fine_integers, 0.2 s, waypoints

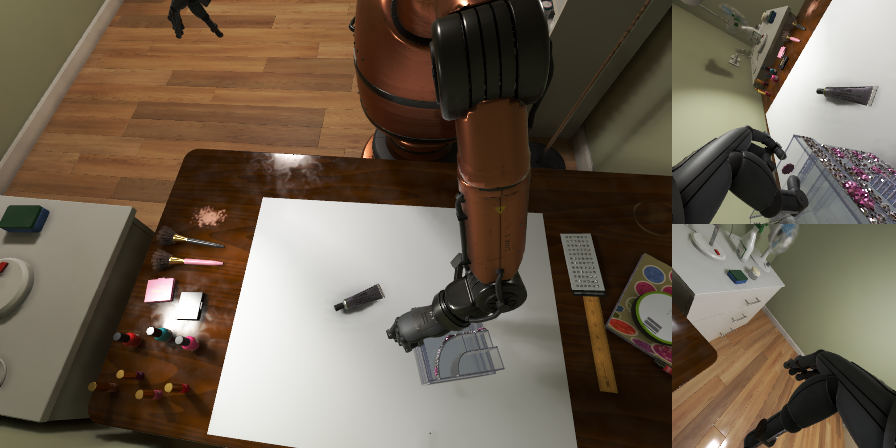R 545 97 304, 0 0 -100, 100 0 0, 81, tips 13 -10 103, 18 89 104, 3 90 105, -11 90 102. L 16 686 124, -7 25 -97, -96 -27 0, 15, tips 14 -19 91, 15 -56 92, 5 -36 58, -8 -34 51. Camera 81 797 817, 14 -43 -89, -99 -14 -9
54464,9746,30386,22217,22209,5,8060,1251,-1033,10330,1776,8897,10428,329,8961,10529,-1056,8988,10218,1574,68635,12358,-23684,17881,3134,1499,1426,-1862,9078,1516,-5602,9154,525,-3640,5824,-826,-3435,5059

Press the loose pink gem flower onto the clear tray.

54458,9768,30382,22208,22212,2,8060,1251,-1032,10330,1776,8897,10428,329,8961,10529,-1056,8988,10219,1543,68571,13362,-23690,17879,3131,1120,1424,-2278,9054,1475,-5583,9151,525,-3680,6314,-826,-3356,5433
